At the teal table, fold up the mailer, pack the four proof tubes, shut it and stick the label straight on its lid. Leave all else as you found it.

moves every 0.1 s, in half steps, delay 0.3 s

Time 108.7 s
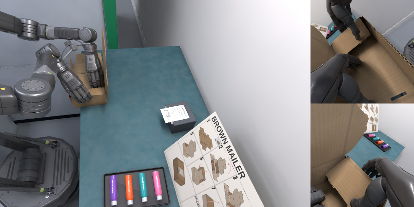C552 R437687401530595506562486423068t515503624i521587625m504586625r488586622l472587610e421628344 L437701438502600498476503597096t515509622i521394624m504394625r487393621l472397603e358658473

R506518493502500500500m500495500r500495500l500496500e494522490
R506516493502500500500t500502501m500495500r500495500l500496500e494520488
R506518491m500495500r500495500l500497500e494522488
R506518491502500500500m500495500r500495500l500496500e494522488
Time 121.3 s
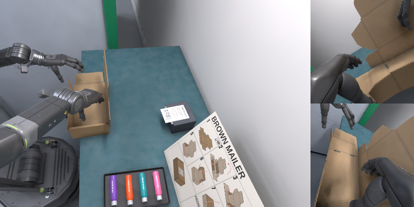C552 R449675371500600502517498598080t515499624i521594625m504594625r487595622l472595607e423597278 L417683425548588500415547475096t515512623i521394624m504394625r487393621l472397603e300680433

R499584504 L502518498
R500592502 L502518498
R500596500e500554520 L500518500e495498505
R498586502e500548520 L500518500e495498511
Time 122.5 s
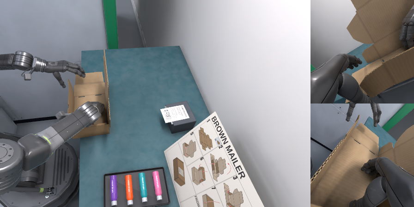C552 R450700374500600501487499599080t515498624i521594625m504593625r487595622l472595607e426619288 L417691424548587501416547473096t515512623i521394624m504394625r487393621l472397603e299679434

hold
Rt500501500
Rt500505501i500497501m500500501 L504500501
Rt500507501i500496500m500499500
Rt500506501
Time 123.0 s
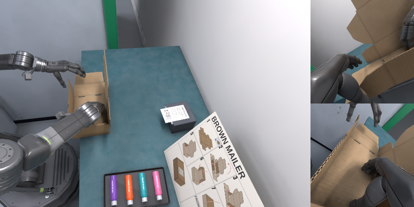C552 R450700374501600502487499599081t515498624i521595626m504593625r487595622l472595607e426619288 L417691424548587501416547473096t515512623i521394624m504394625r487393621l472397603e299680434

Rt500507501 L520504504500494498500e517506498
Rt500506501 L551508511501486496500e552516497
Rt500505501i500499501m500500501 L576510517501476496500e579522493
Rt500503500 L587506515498470498500e595520488
L585502505495470497500e598514485
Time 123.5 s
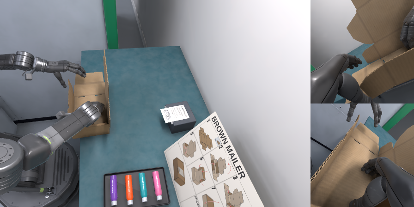C552 R450700375501600501487499599080t515498625i521593625m504593624r487595622l472595607e426619288 L418692424549587502416547472096t515512623i521394624m504394625r487393621l472397603e300680434

Rt500506501i500498500 L582500490488472497500e600510485
Rt500507501 L562502497483484504500e583500521
Rt500506501 L531502527478504518500t501498501e556488570
L504502554473524529500e531474609
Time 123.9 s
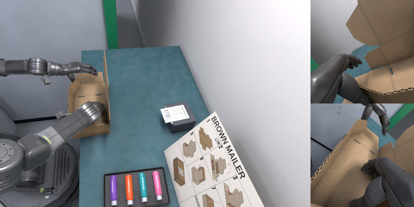C552 R450700374500600501487499599080t515498624i521593626m504593625r487595622l472595607e426619288 L434693427550586510424549457096t515514622i521394624m504394625r487393621l472397603e318684432

L494502562469534536500t502498501
L502500556469538538500
Rt499505500i500499500 L519500543469538538500t501500500
L536500531471538537500t499501499
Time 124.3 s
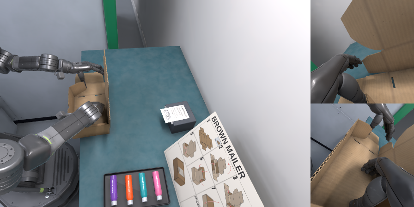C552 R450700374500600501487499599079t516499625i521593626m505593625r487595622l472595607e426619288 L442694429543590501422537449096t514513623i521394624m504394625r487393621l472397603e330682443

Rt500504501 L545500518473538537500
L540502497481538529500t499501500
Rt499503501i500501500m499501501 L522504466490536516500
Rt499503500 L488506452499530504500
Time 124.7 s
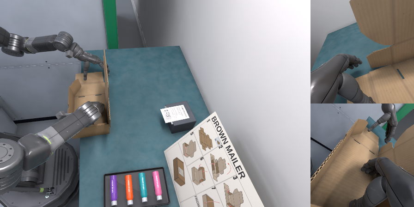C552 R450700375500600501487499599080t516498624i521592626m505593625r487595622l472595607e425619288 L443695438511595471405502470096t516511623i521394624m504394625r487393621l472397603e341672463

Rt499505500i499500500m499501501 L452504459505522497500
Rt499506500 L431506468510514494500
L430506466514510493500i500502501
Rt499504501 L442508456518504492500
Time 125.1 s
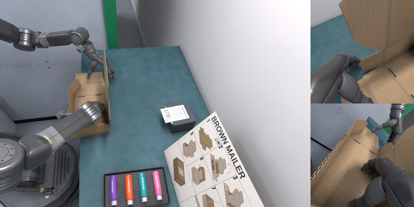C552 R450700375500600501487499599079t516498625i521592626m505592625r487595622l472595607e426619288 L447696434489592463401487495096t515512623i521394624m504394625r487393621l472397603e353667465

Ri500501500 L465510447525496491500i500501501
Rt500503501 L494510443526484492500
Rm500501501 L521510443525474491500
L535508442520472492500
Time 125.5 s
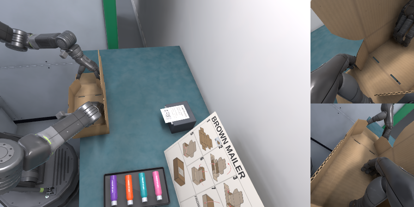C552 R450700375500600501487499599080t515498624i521592626m504593625r487595622l472595607e425619288 L433697427492596473400492501096t515512623i521394624m504394625r487393621l472397603e342670466

Rt500505500i500501500 L538506439515476495500i500498499
Ri500499500 L533504434510484500500t501500500
L526504428508492502500e548504441
Ri500501500 L518502438506498501500i503494498e539498464
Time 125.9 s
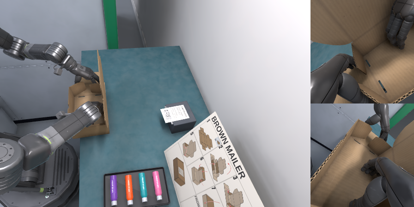C552 R450700375500600501487499599079t515498625i521592626m504592625r487595622l472595607e426619288 L435699417501599489401499486096t515512623i521396625m504394625r487393621l472397603e345675455

Rt500504501 L510500463t507501501i503493498e524496485
Lt505502500i501495499
Rt499502501 Li500498499m501497499
Lt503502499
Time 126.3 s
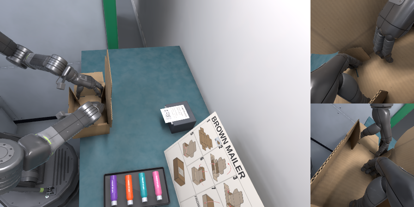C552 R450700375500600502487499599080t516498624i521592626m504593625r487595622l472595607e425619288 L440700404501600495402500478096t512510623i520398625m503396626r487393621l472397603e353677444

L501498506m501496499
Rt500505500i500499500 L497498534498500500500t501503499
Rt500508500i500498500m499500500 L487496567494500499500
Rt500509500 L481490586493500494500
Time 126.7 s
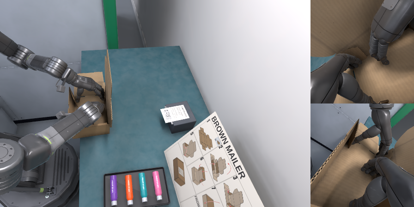C552 R450700375500600501487499599079t516498625i521593626m505593625r487595622l472595607e426619288 L440700403501600495402500478096t517511623i521394624m504395625r487393621l472397603e354676443

Rt500507501 L477484585493500492500m500498500
Rt499505501i500499500 L474474580495500487500t498499500m500501500
Rt500504501m500500501 L472470572494500482500
Rt500503500 L480478545497500487500
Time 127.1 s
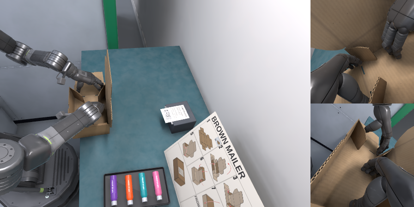C552 R450700374500600501487499599080t516499624i521593625m505593624r487595622l472595607e426619288 L438699413503600492402501478096t517514623i521394624m504392625r487393621l472397603e349676451

Ri500501500 L492490517
hold
Rt500503500 L504500501500500500500
Rm499501501
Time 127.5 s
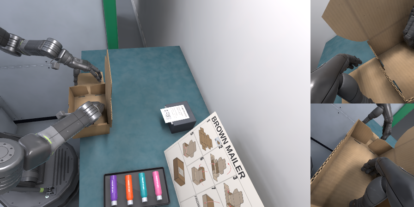C552 R450700375500600501487499599079t516498624i521592625m504593624r487595622l472595607e426619288 L433694427513599489403510478096t516513623i521394624m505393625r487393621l472397603e337674462

hold
hold
hold
Le504492511
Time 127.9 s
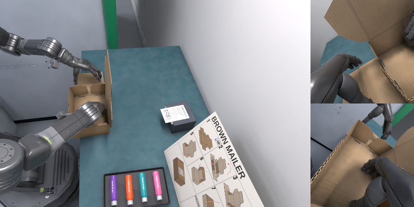C552 R450700374500600501487499599080t516498624i521593625m505593624r487595622l472595607e426619288 L433694427513598489403511478096t515513623i521394624m505393625r487393621l472397603e337673462

Rt500502501 Le511478533
Le517462553
Le521454560
Le524450559
Le525450553
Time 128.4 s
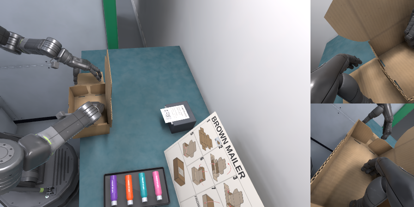C552 R450700374500600501487499599080t515498624i521593625m504593624r487595622l472595607e426619288 L433694427513598489403511478096t515513623i521394624m505393625r487393621l472397603e338672465

Le526448547
L500498500500500498500e523448542
L481496512496494483500e475464539
L457490525492490463500
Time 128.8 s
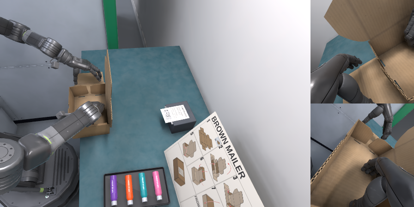C552 R450700375500600501487499599080t515498624i521593625m504592624r487595622l472595607e426619288 L433694427513598489403511478096t515513623i521394624m505393625r487393621l472397603e342662476

L439488534489486450500
L437486535488486444500
L439490534488484444500e375494501
L446496529490484444500e389500485
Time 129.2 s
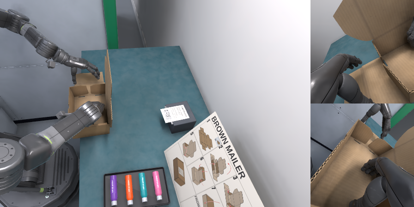C552 R450700375500600501487499599080t516498624i521593625m505592624r487595622l472595607e426619288 L430693430525596487406521474096t515513623i521394624m505393625r487393621l472397603e337655485

L455508527489482446500e400520461
R502500500500500500500 L502500500500500500500
R502500500
hold
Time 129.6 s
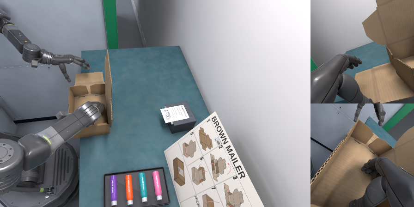C552 R450700374500600501487499599080t515499624i521593625m504593625r487595622l472595607e426619288 L421690435554583485419546465096t515513623i521394624m504393625r487393621l472397603e317654486

Rm500501500
hold
hold
hold
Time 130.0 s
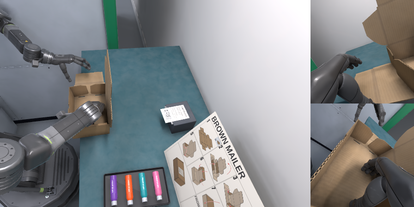C552 R450700375501600501487499599079t516499625i521593625m504593625r487595622l472595607e426619288 L421690435554583485419546464096t515513623i521394624m504393625r487393621l472397603e317654486

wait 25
R498500502 L498498502 B500499499
R496500507 L496498509 B500497499
R495502515 L493498515 B501493498
R493500521500498500500 L491498523500498500500 B501490498
R492500527 L489498524 B501487497
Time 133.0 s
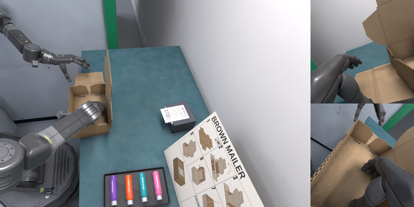C552 R450700375501600501487499599079t515499625i521593625m504593625r487595622l472595607e426619288 L421690435554583485419546465096t515513623i521394624m504393625r487393621l472397603e317654486

R492500527 L488498526 B501487497
R490500527 L489498524 B502487497
R491502523500498500500 L491498521500498500500 B501490497
R494502517 L494500517 B501492498
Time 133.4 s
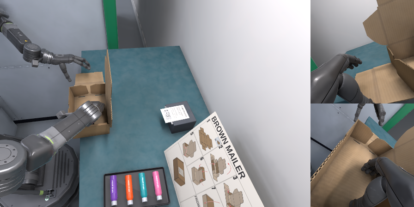C552 R450700375500600501487499599079t516499625i521593625m504593625r487595622l472595607e427619287 L421691435554583484419546464096t515513623i521394624m504393625r487393621l472397603e316650485

hold
Rt499500500
hold
hold
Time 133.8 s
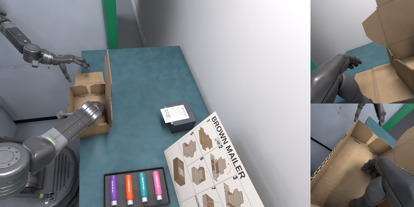C552 R450700375500600501487499599079t516500625i521593625m504594625r487595622l472595607e429619286 L421691435554583485419546464096t515513623i521394624m504393625r487393621l472397603e316646483

hold
L500498498
hold
hold
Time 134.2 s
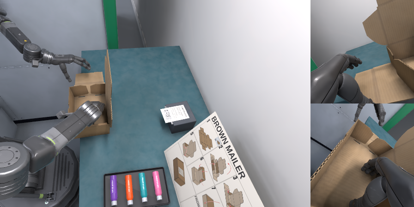C552 R450700375501600501487499599079t516499625i521593625m504593625r487595622l472595607e429619286 L421691435554583485419546464096t515513623i521394624m504393625r487393621l472397603e316646483

R500498498
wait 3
Le486516487
Le470534469
L499498496e460546457
Le458550448
Le459552442
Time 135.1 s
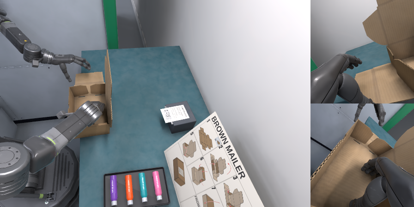C552 R450700375500600501487499599079t516499625i521593625m504593625r487595622l472595607e429619286 L422691435554583485419546464096t515513623i521394624m504393625r487393621l472397603e315647482

Le462550437
Le467548434
Le471546433
Ri500501500 Le475544432
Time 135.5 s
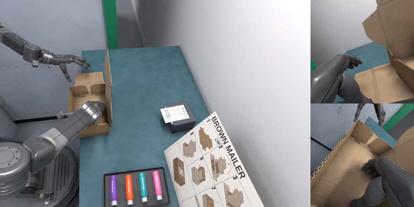C552 R450700375500600501487499599079t515499625i521593625m504594625r487595622l472595607e429619286 L421690435554583484419546464096t515513623i521394624m504393625r487393621l472397603e307656473

Le483532445
hold
L500500500
hold
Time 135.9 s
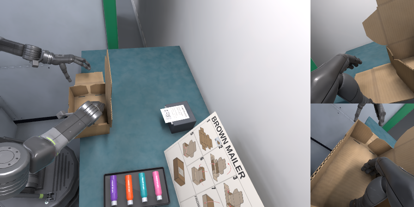C552 R450700375500600501487499599079t515499625i521594625m504594625r487595622l472595607e429619286 L421690435554583485419546464096t515513623i521394624m504393625r487393621l472397603e301666459

hold
hold
R498508500 L478496510495494476500
R498516500 L457496520491486455500
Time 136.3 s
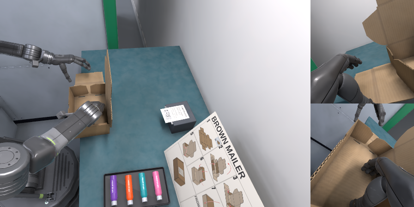C552 R450700375500600501487499599079t515499625i521594625m504594625r487595622l472595607e429619286 L422691435554583485419546464096t515513623i521394624m504393625r487393621l472397603e300667456

R498518498t499501500 L448514524489480447500
Rm500503501 L463530523488478449500
Rm500503501 L475542521486476450500
Rt500503500m500503501 L482544519485476452500e554522327
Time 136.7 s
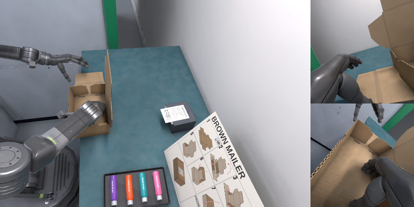C552 R451700375501600501487499599081t516497624i521594625m504592624r487595622l472595607e429620286 L418690437566573485428556459096t515513623i521394624m504393625r487393621l472397603e291669444

Rt500503500m500504501 L503534517489480463500e560518406
R499518496 L527518518494488478500e552520474
Rt499503500 L545498518496496491500e538520516
L546486514494500499500e524516534
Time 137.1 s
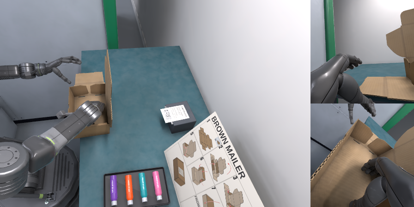C552 R450700375501600501487499599081t515498624i521594625m504593625r487595622l472595607e429620287 L412695442589544492459572444096t515513623i521394624m504393625r487393621l472397603e291675404

Rt499504501m500504502 L539462510491506506500
L525440505488510510500
L525418497481514514500t500499501
Rm500504501 L533408488476516517500
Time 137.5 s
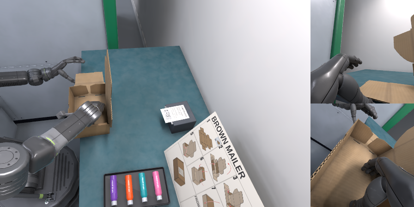C552 R450700375501600502487499599081t515498624i521594625m504593625r487595622l472595607e429620286 L419696445594535495469573439096t515513623i521394624m504393625r487393621l472397603e300679404

Rm500504501 L546406477482514529500t500496501
L556414467492510539500
Rm501504501 L560428457502504549500t501496501
Rt498504500 L559442453509500553500t502498501
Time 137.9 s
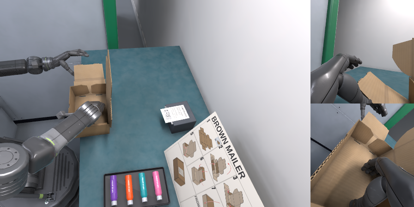C552 R451700375501600502487498599080t516499624i521594625m504594626r487595622l472595607e429620286 L423684444590541484459564435096t514515622i521394624m504393625r487393621l472397603e297678419

L560450445511496557500
L560458437510494559500t503499500
Rm501504500 L548466445508494549500
L525484470505496526500
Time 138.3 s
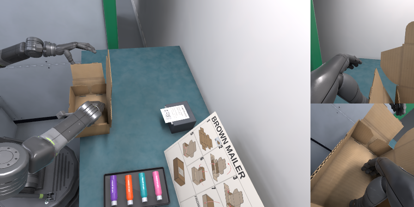C552 R451700375501600502488498599080t516499624i521594625m503594626r487595622l472595607e429620286 L435667436571566478438545436096t514511623i521394624m504393625r487393621l472397603e314681435

Lt502500500
Rt497503501 Lt502499500
Rt496503501 Lt502498501
hold
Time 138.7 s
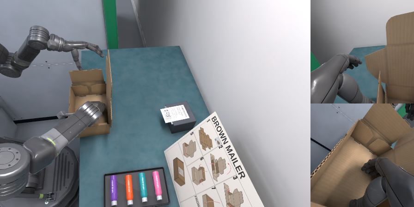C552 R451700375501600502488498599080t516500624i521594625m504595625r487595622l472595607e429620286 L443662426549586484429528435096t515510623i521394624m504393625r487393621l472397603e346681433

hold
Lt501499500
Rm501503501 L500500498t500500499
hold
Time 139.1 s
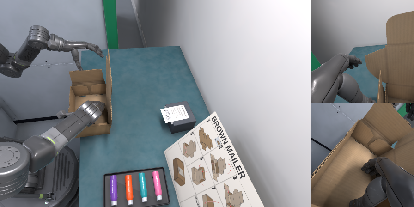C552 R451700375501600501488499599080t516499625i521594625m504595625r487595622l472595607e429620287 L443662426548586484429528435096t516508624i521394624m504393625r487393621l472397603e346681432

Rt496504500
L502500500
hold
Rt496504499
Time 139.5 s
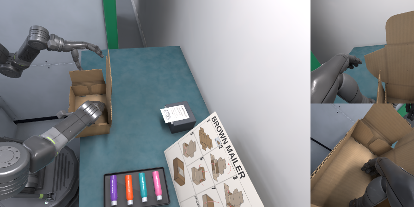C552 R451700375501600501488499599080t516499625i521594625m504595625r487595622l472595607e429620287 L443662426548586484429528435096t516507623i521394624m504393625r487393621l472397603e346681432

hold
Rm500502501 L502500498500500502500t500498502i500503501m500503500r500502500l500501501e503498507
L504504480498496508500t500489502i500512501m500508500r500507500l500506503e518494510
L505512454499492514500t500491501i500516501m499513500r500512500l500509505e541488509
L507522438498482518500t500496500m499513501r500512500e553486499
Rt495503500m501501501 L507532436499474516500t500498499i500505500m500506500r500510500l500507503e551486488
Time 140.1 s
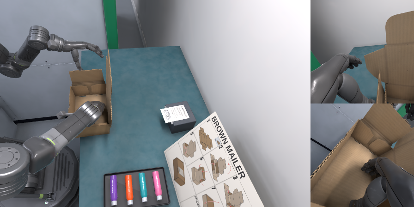C552 R451700375501600502488498599080t516499624i521594625m504595625r487595622l472595607e429620286 L443662426548586484429528435096t516507623i521394624m504393625r487393621l472397603e346681433

Rt495503501 L506540442500466512500t500501499m500501500l500503501e539492467
L504550450500462510500t501493500i500504500m500501500e524502446
Rm501501501 L501558457501464506500t502499500i500500501m500503500e506508440
L499564467502468502500i500499500e490512449
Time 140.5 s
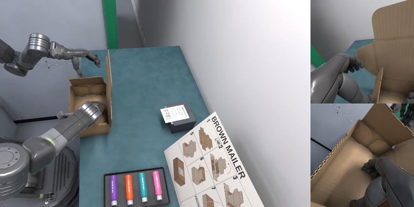C552 R451700375501600502488498599080t515499624i521594625m504595625r487595622l472595607e429620286 L443666415540591488434520427073t514497625i521410625m504408625r487407622l473408608e355678433

Rt495504500 L492560482502474502500t502504500m500502500e483510464
L481550494501478506500
L473536503500480510500t500504500e479508471
L466532505498480512500e480508467
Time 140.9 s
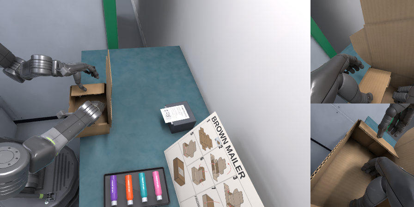C552 R451700375501600502488498599080t515499625i521594625m504595625r487595622l472595607e429620287 L443677407538592498453518413067t514493624i521411626m504410625r487410622l473411609e357679422

L474520505498486510500t498503500e486506477
Lt497501500i500502500
Rm501500501
L502500502502500500500
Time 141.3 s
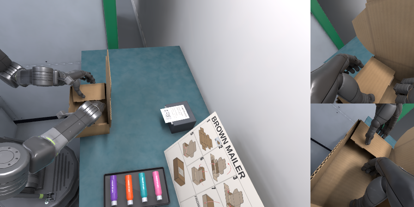C552 R451700375501600502488498599080t515499624i521594625m504595625r487595622l472595607e429620286 L439684406534594503464516408071t517496624i521409625m504410625r487410622l473411609e353681416

Lt496499500
Lt496498500
L502504502t498496500i500505500m500504500r500504500l499502500
L501510504t499495500i500506500m500505500r500505500l499503500
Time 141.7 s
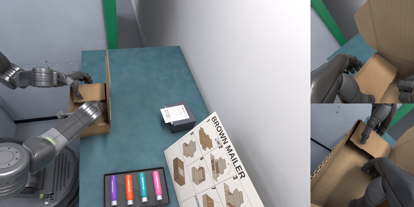C552 R451700375501600502488498599080t515499624i521594625m504595625r487595622l472595607e429620286 L436686406531595504468514406072t517498624i521411625m504410625r487410622l473411609e353681415

L503516507i500502500m500505500r500505500l499502500
L504520509t500495500m500505500r500505500l500499499
L504520509t500494500m500505500r500505500l499497498
L504520509500498500500m500505500r500505500l499497498
